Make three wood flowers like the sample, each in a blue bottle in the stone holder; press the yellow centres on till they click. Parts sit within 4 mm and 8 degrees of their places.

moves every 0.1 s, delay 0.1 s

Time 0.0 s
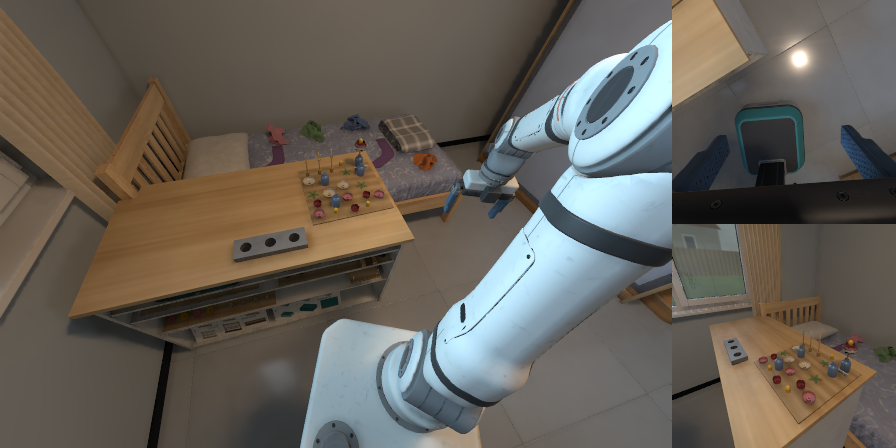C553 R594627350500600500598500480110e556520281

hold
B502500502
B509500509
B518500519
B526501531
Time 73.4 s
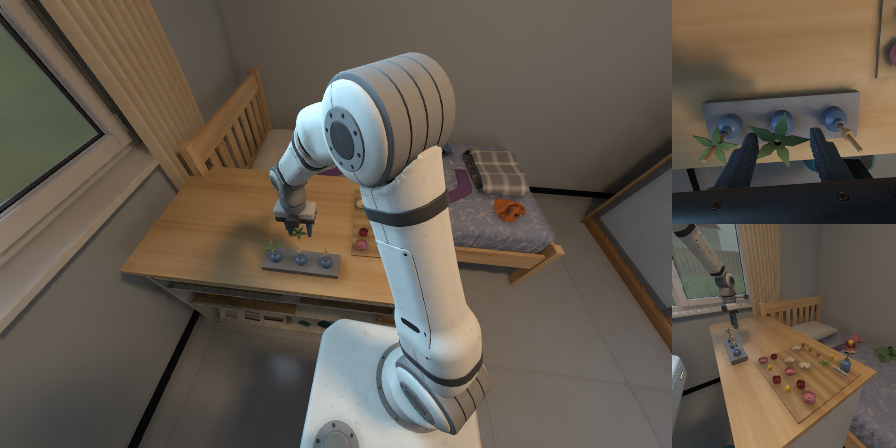C553 R473653353500600500599500486050e511531298

hold
R500500494
R499501488
R498503484
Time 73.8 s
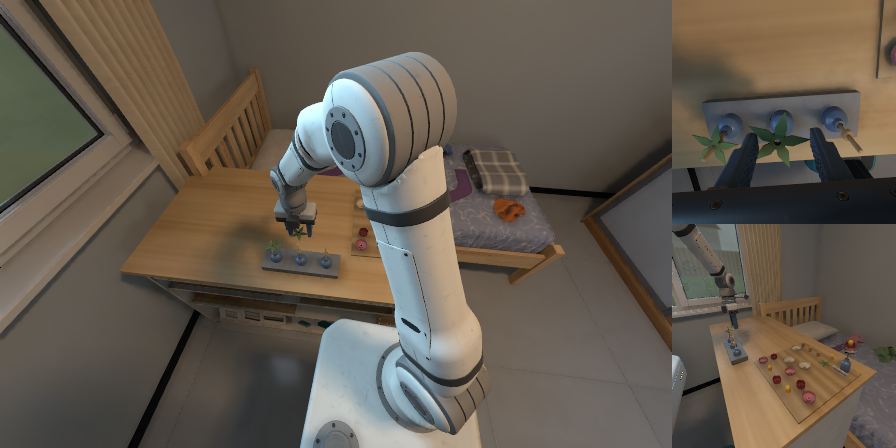C553 R473654351500600500599500486050e511530297

R498504484
R499505488
R500505493
R500505497
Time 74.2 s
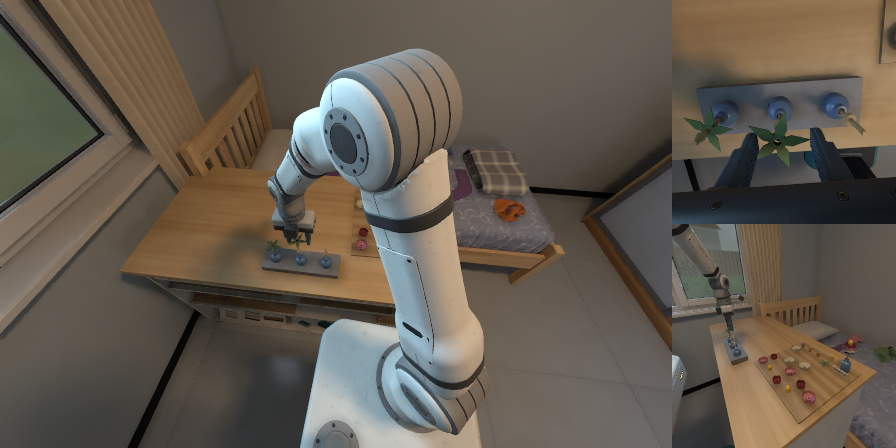C553 R472655346500600500599500486050e511529295

R500505499
R500505499
R500505500
R500503500
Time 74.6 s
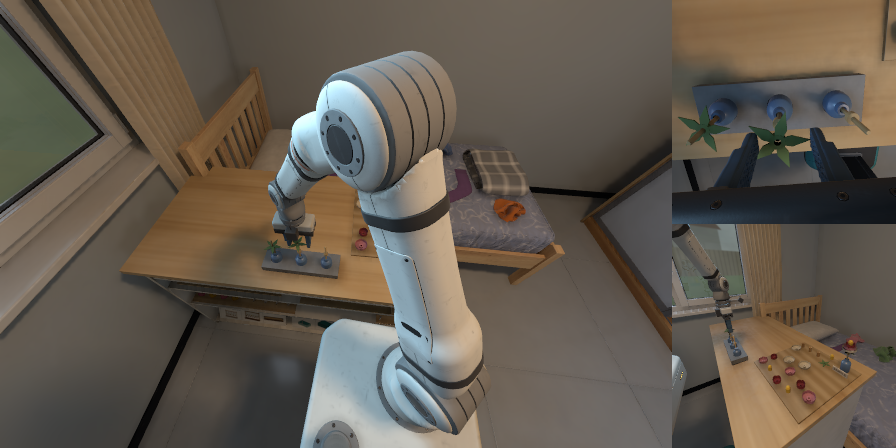C553 R472657345500600500599500486050e510530296

R500501500
hold
hold
R500507500
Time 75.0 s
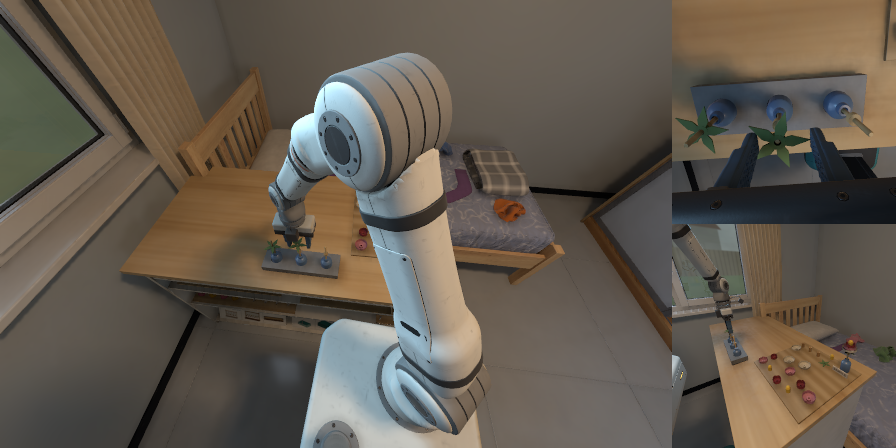C553 R472658345500600500599500486050e510530297

R500514500
R500517500
R500516500500500500511
R500510500
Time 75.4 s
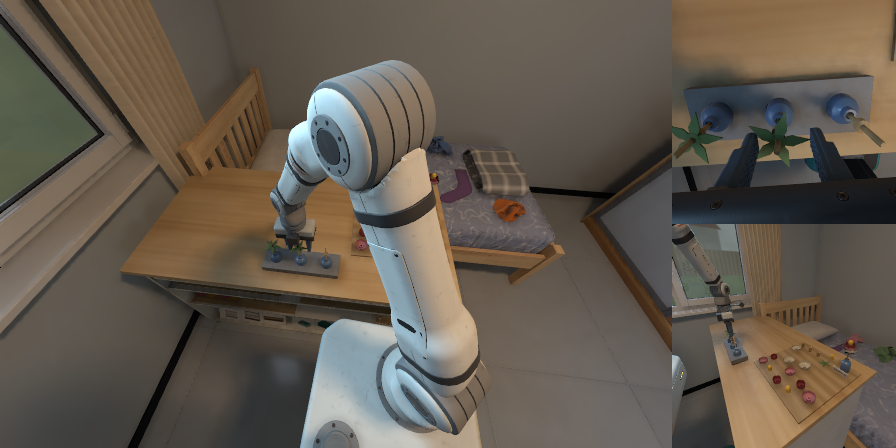C553 R472665345500600500599500486050e507533300

R500505500
hold
hold
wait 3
R500486500
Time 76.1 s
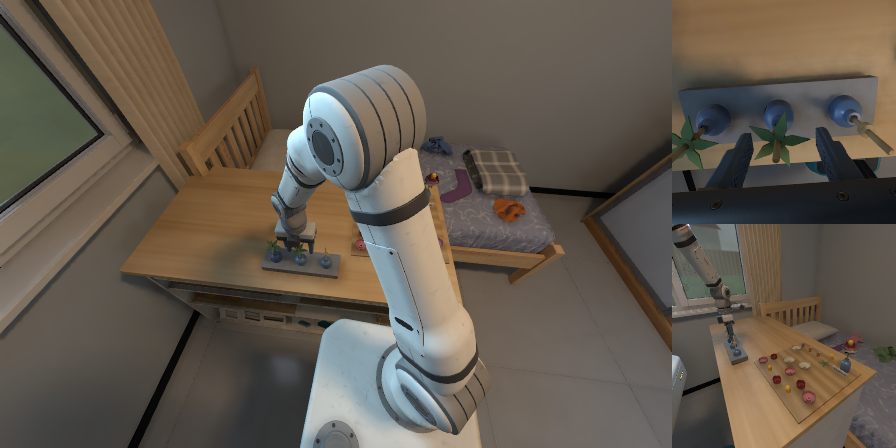C553 R472666345500600500599500486061e506534301

R502472501500501500506
R511464507500503500500
R523467515500505500500
R534479524500509500500
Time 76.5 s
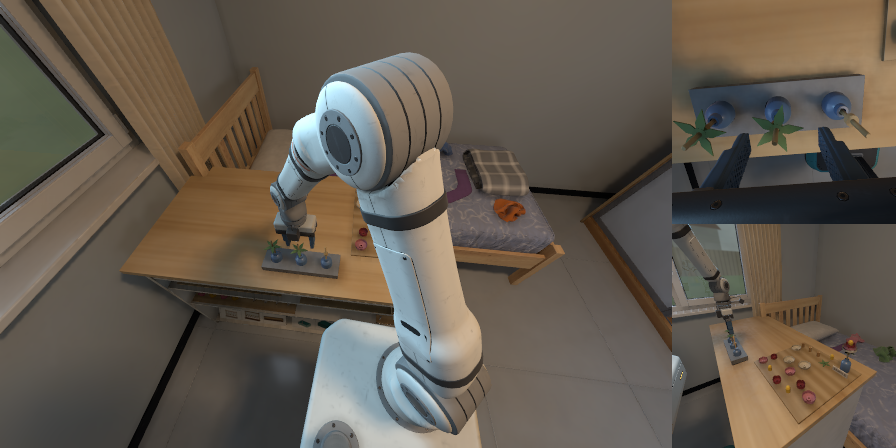C553 R475654348500600500599500484067e514528295

R542493529500512500500
R546502531500513500500
R547506531500513499500
R546508530500512499500
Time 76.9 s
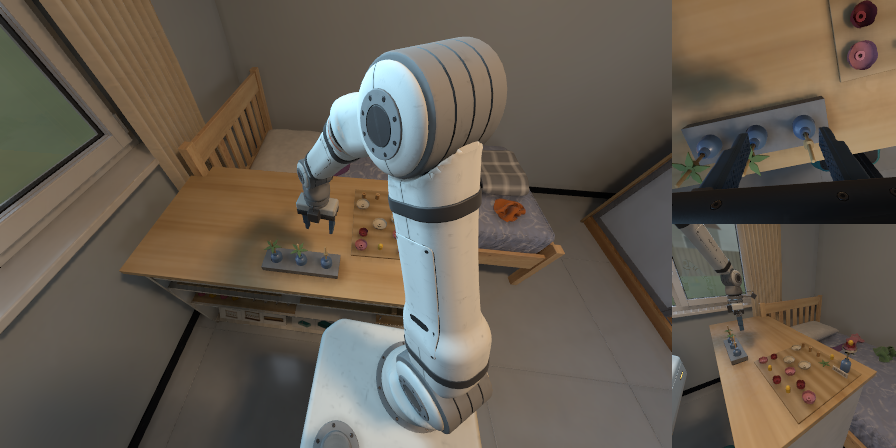C553 R493652359499600500594501467067e522528300

R545510530500512499500
R546512531501513500500
R546513530501513500500
R545513530500513499500
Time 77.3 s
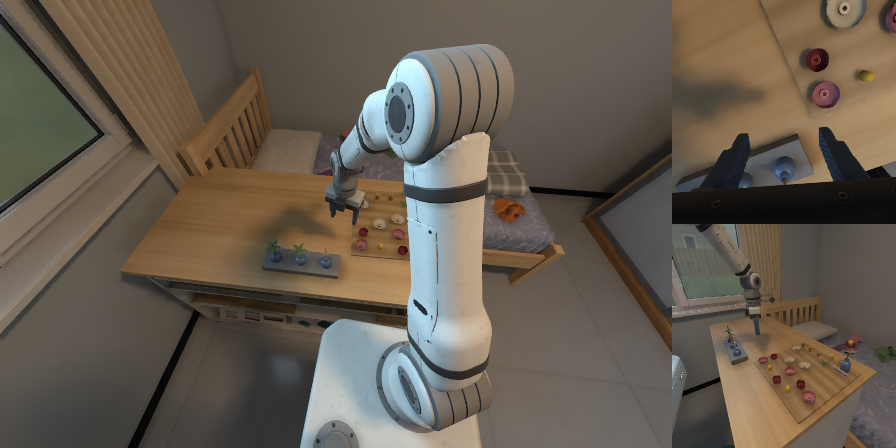C553 R513656372499600500587501450067e530532309

R545514530500513499500
R545515530501513499500
R545515529501513500500
R544515529500512500500
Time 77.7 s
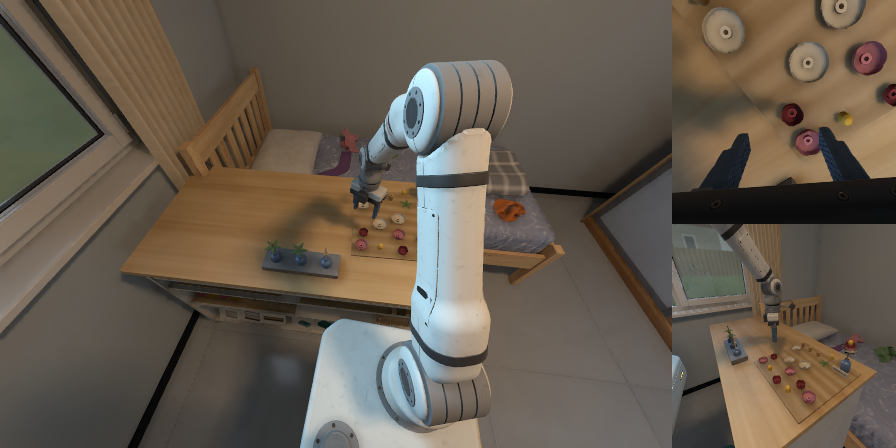C553 R532662384500600500575500434067e538539320

R544516530500512500500
R544517530501513499500
R544517529501513499500
R543518528500513499500
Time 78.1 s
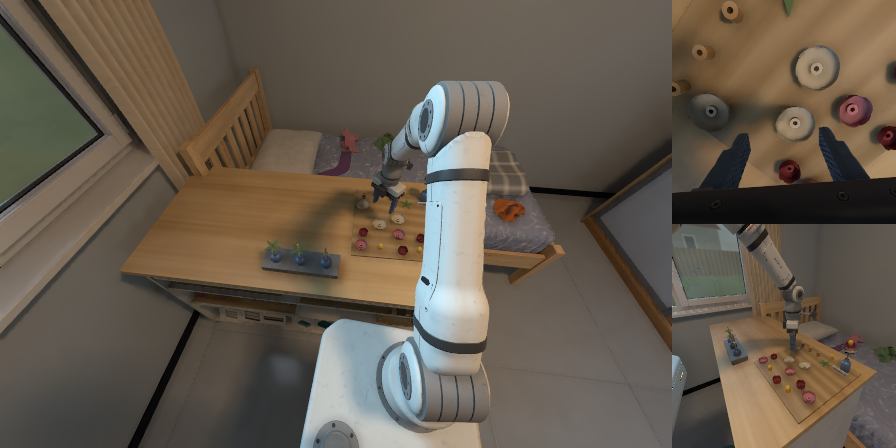C553 R551669396500600500562500421067e548549330

R543519529500513500500
R543520529501512500500
R541521527501512500500
R534520522501513499500
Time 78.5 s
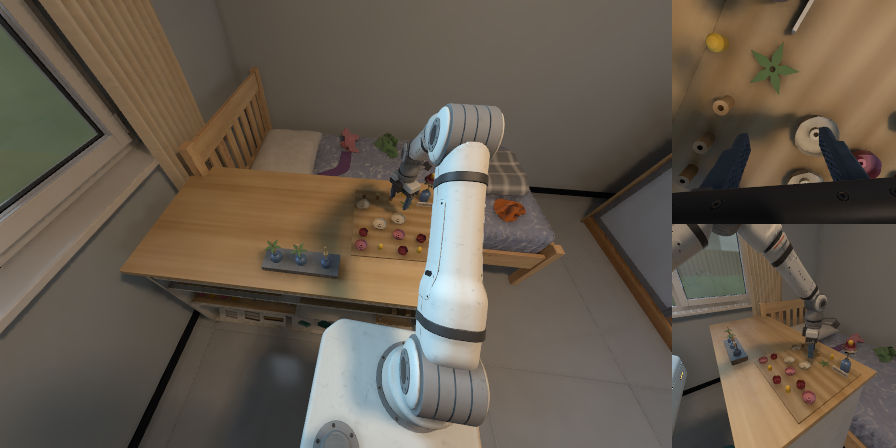C553 R570677408499600500546500411067e558563338

R525517516500512499500
R513510509500507499500
R504503503501503500500
hold
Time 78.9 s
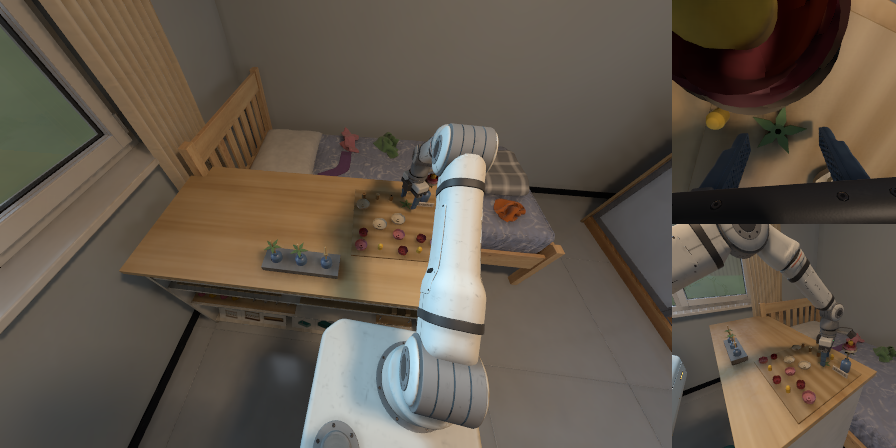C553 R579684414500600499533499406067e562570341

R499499499
hold
hold
R500508500
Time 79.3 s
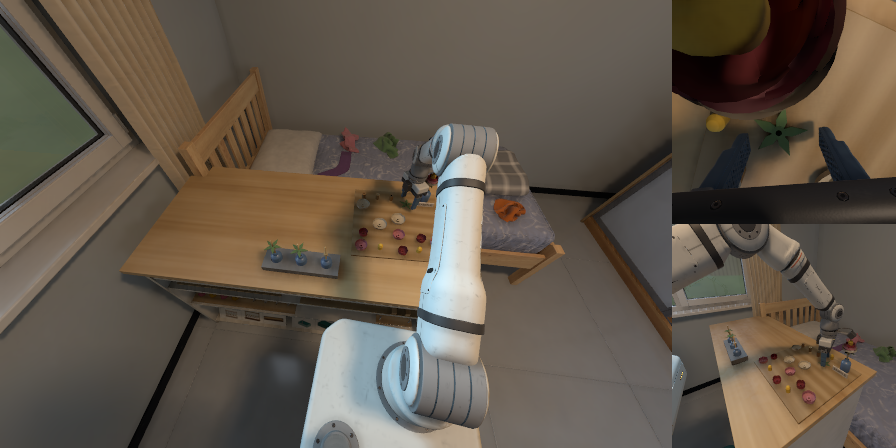C553 R579683414500600500533500406067e562570341

R500517500500499500460
R500516500500499500460
R499507499500500500460
R499501499500500500460
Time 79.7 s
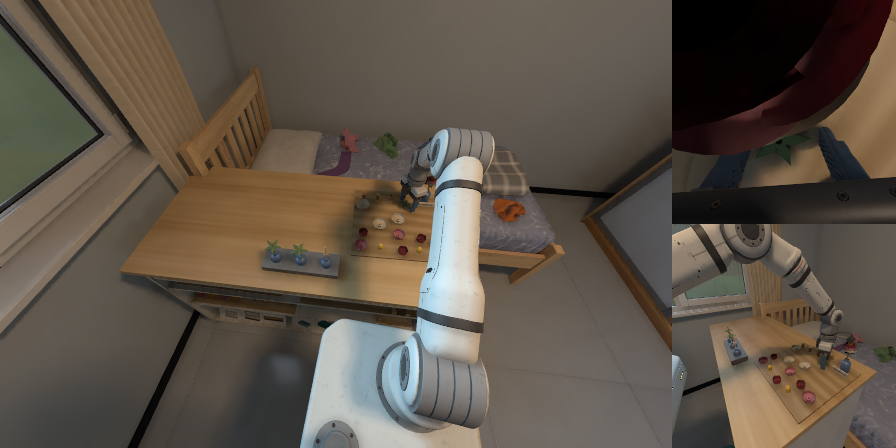C553 R579689414500600500534500406060e562573343

R500500500500500500460
R500500500500500500490
R500500500500500500490
R500500500500500500490
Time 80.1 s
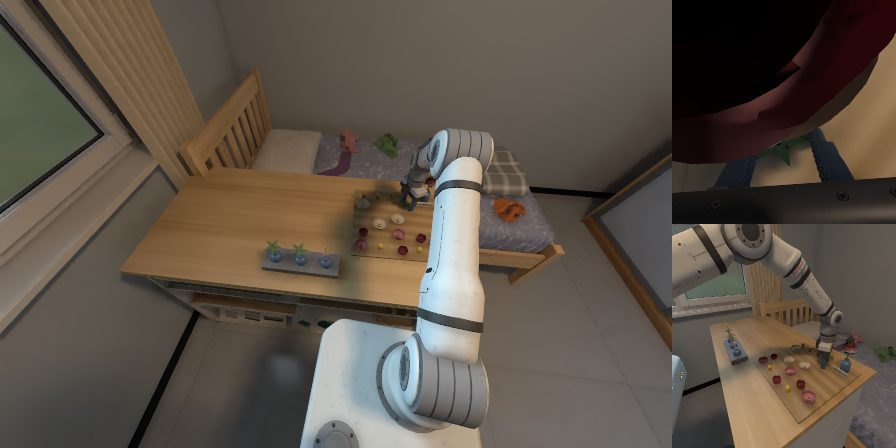C553 R579689414500600500534500406050e562573343

hold
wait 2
R500487499
R498474497
R486467487500501500500
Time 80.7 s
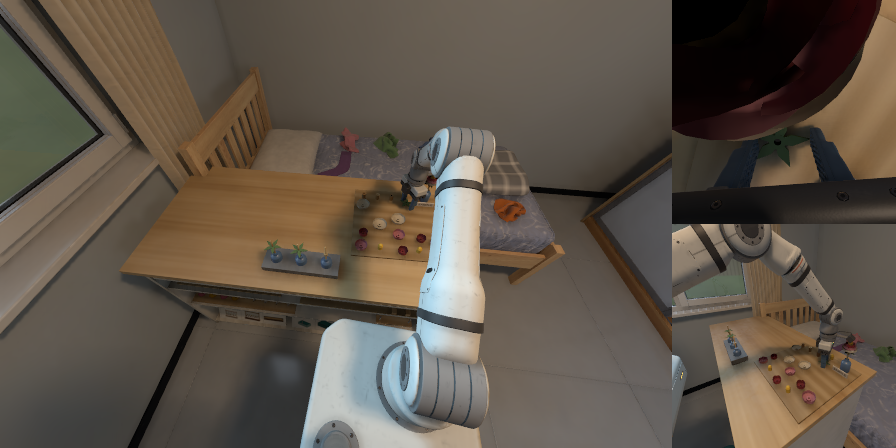C553 R579684414500600500534500406050e562569341

R473470475500502500500
R465474468
R464478466499502500500
R463481465499503500500
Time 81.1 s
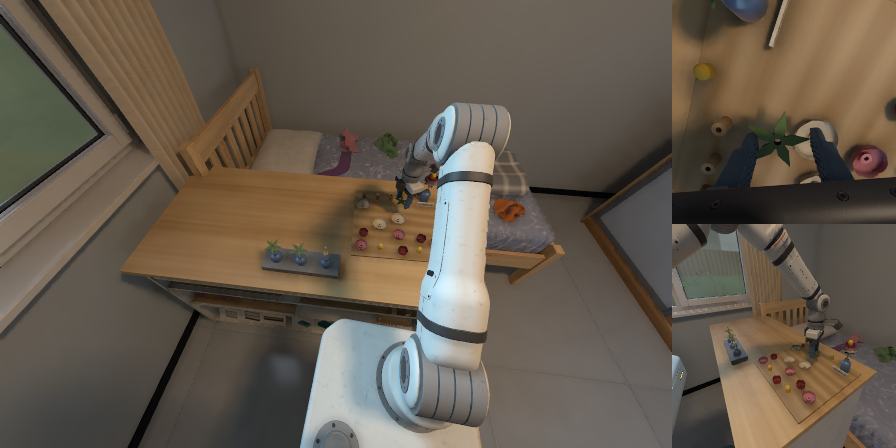C553 R565672402500600501531500405050e554553332

R462482465
R462483464500502500500
R462484464500503501500
R461485464499503501500
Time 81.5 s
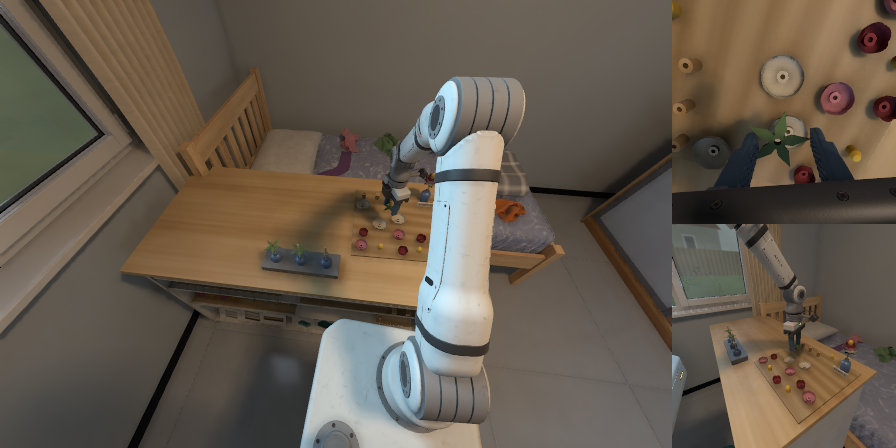C553 R549665387500600501527501404050e545541321

R461485464499502500500
R461486464499502500500
R462486464500502500500
R462487464500502501500
